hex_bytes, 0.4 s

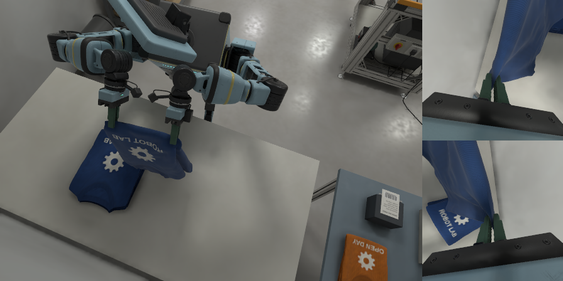R -305 753 409, -19 74 -65, -19 -67 -71, 7. L -95 754 352, -16 75 -64, 18 66 73, 7. Base. Camera 1159, 3 91 42, 100 -4 0

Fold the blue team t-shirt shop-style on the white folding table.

800800800800800800F25800800800800800800F0F80C6F37E1
